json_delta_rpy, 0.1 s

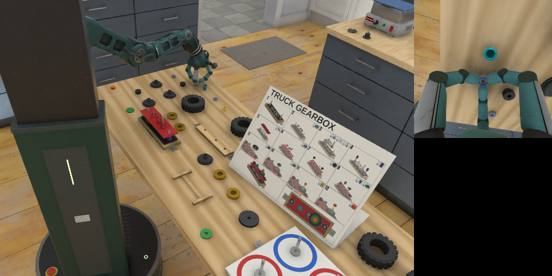R 406 -496 10, 0 0 -100, -13 99 0, 16, tips 0 -16 136, 15 8 136, -14 8 136. Base. Camera -987 -190 836, 75 -20 -63, -21 -98 5

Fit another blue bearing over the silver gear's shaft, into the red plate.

{"arm": {"position": {"x": -7.4, "y": 4.5, "z": 10.4}, "rotation": {"roll": 0.0, "pitch": 0.0, "yaw": -1.4}, "grip": 0.01, "thumb": {"thumb_x": 0.0, "thumb_y": 1.0, "thumb_z": -0.1}}}
